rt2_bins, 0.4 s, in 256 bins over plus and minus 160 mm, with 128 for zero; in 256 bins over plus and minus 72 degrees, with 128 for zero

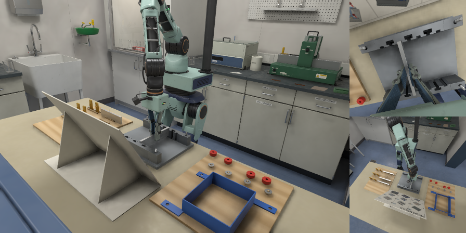R 472 258 58, 0 1 -100, 0 -100 -1, 9. Base. Camera 1093 862 521, -71 -58 -40, -64 77 3

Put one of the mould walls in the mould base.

0 128 128 121 128 128 128 255 128 128 128
